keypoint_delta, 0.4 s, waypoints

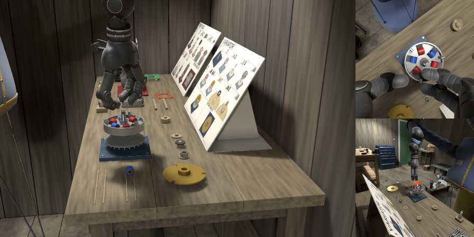R -148 306 963, -4 99 14, 53 -10 84, 22, tips 0 -23 159, 15 22 160, -15 22 160. Base. Camera 456, 0 34 94, 100 0 0

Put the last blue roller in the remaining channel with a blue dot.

R511515431532499465483504487t500500500i500500500m500500500 B500500500
